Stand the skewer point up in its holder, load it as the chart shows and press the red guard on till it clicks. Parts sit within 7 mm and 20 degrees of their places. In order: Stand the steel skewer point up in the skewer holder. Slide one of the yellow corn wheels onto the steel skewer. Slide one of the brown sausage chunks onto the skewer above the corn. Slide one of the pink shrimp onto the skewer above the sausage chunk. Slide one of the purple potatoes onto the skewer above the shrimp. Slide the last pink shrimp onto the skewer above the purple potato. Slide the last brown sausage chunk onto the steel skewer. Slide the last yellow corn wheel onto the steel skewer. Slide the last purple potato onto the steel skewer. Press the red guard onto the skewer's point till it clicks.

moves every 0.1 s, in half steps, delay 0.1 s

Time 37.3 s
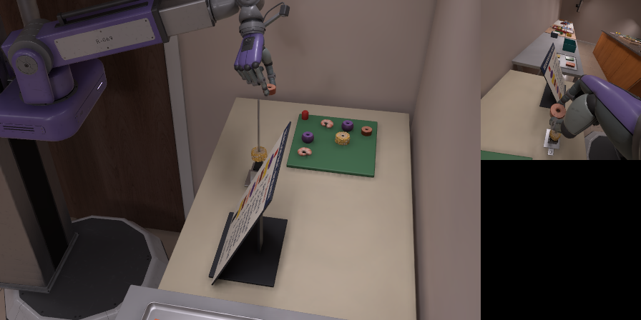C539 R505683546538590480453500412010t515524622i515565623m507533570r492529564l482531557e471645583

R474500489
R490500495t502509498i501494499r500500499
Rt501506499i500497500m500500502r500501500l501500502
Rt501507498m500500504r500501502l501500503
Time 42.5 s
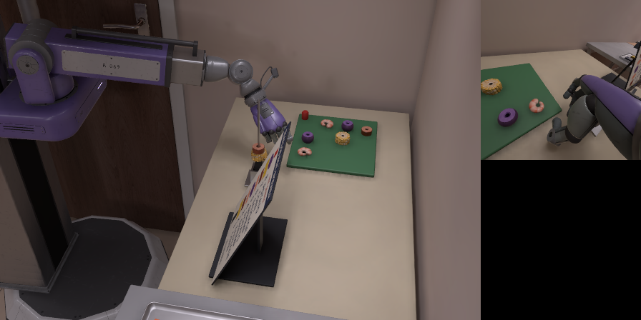C539 R524742569534593516543500410023t516519606i516578606m506536586r492531578l482532570e467692585

R543530498501470498500t500499500
R535528498502478499500r500500501
R527522501502486499500l501501501
R515512500
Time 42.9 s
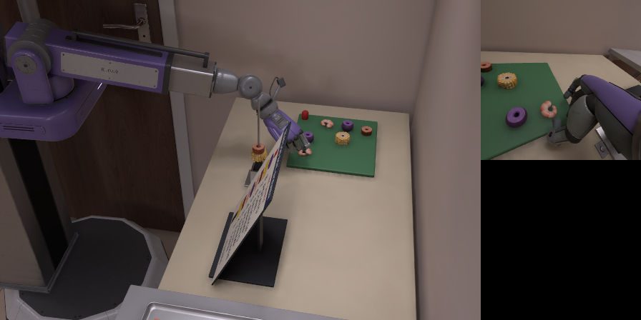C539 R532748570531592522558500419024t516518606i516578605m506536587r492531578l482532571e473697580

R504504499500498500500
hold
hold
R502508501499498498500
R507520504499494498500
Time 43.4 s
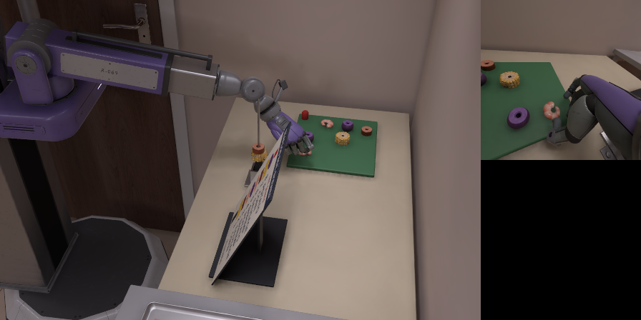C539 R533749570531592523559500419024t516518606i516578605m506536587r492531579l482532571e474698580

R510526505502492499500
R508528506502494499500t500502499i500498500
R508524506t501505498i501495500
R505520505500498500500t501508498i501492500
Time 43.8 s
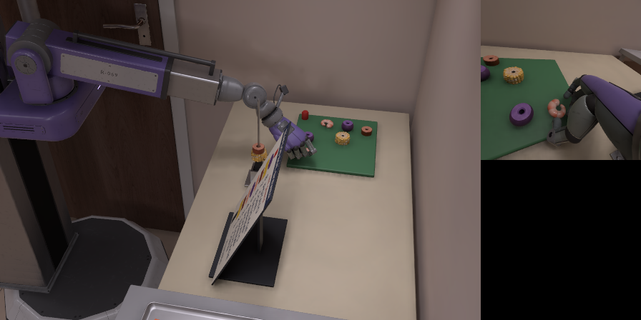C539 R535755571530592524562500422023t516519606i516578605m506536587r492531579l482532571e476704580

R502510501t501509499i501490500
Rt501509500i501489500
Rt500500499i500498499m500500499r500500498l500500499
Rt500502498i501496498m500498496r500499496l501499497
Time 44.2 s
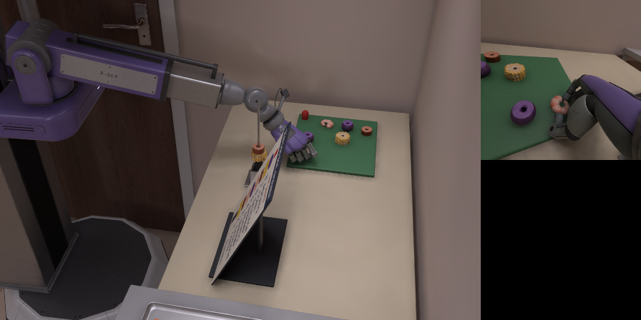C539 R536756571530592524563500422011t517528605i517571605m506536587r492531579l482532571e476705580

Rt500504497i501493496l502499496
Ri501493498m500498496r500499496l502499496
R498498501t501506498i501492498m500498496r500499496l502499496
R498484501m500498496r500499496l501499496
